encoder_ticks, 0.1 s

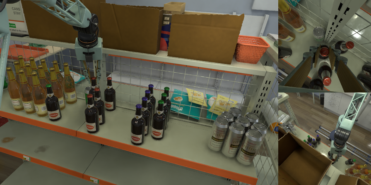R joints 22 25 91 8 45 -23, 856 -292 1203, 35 -3 -94, -7 -100 1, 29. Torso joints 91. Base. Camera -146 -315 1668, 85 -20 -49, -21 -98 4
2295,2337,3079,2142,2555,1787,29,91,0,0,2048

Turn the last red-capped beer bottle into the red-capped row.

2284,2334,3080,2092,2551,1935,0,91,0,0,2048
